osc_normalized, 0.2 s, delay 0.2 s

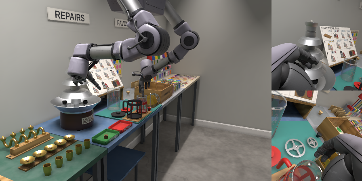R 148 -399 153, -1 -1 -100, 50 -86 0, 82, tips 15 -2 124, 25 95 125, 5 95 125, -11 40 66, -27 38 59. L 200 82 302, -6 -73 -68, -92 31 -25, 96, tips 15 11 123, 26 -103 125, 5 -104 125, -16 -104 122, -40 -101 104. Base. Camera -452 935 513, 43 -88 -23, -90 -44 1

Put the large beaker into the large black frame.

[0.044, -0.009, 0.087, 0.007, 0.180, 0.315, -0.76, 0.000, 0.000, 0.000, 0.000, 0.008, 0.000, 0.000, 0.007, 0.000, 0.000, 0.000, 0.000, 0.000, 0.000, 0.000, 0.000, 0.000, 0.000, 0.000, 0.000, 0.000, -1.00, 0.000, 0.000, 0.000, 0.000, 0.000, 0.000, 0.000, 0.000, 0.000, 0.000, 0.000, 0.000, 0.000, 0.000, 0.000, 0.000, 0.000, 0.000]
